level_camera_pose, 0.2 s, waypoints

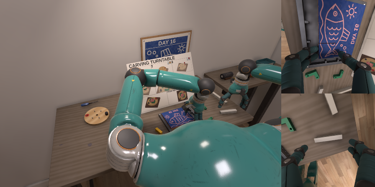R 481 587 658, 0 100 0, 100 0 2, 108, tips 0 -63 146, 12 62 147, -12 62 147. L 239 604 600, -8 97 24, -34 -25 91, 53, tips 0 35 146, 12 -34 146, -12 -35 147. Base. Camera 1471, -2 59 80, 100 4 0
R620647414500600500600500502108t500500500i500500500m500500500 L560651400492597524466475591053t500500500i500500500m500500500 B500500500

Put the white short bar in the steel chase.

R620647414499600500600501501108 L560649400492597524466475591052m500499500
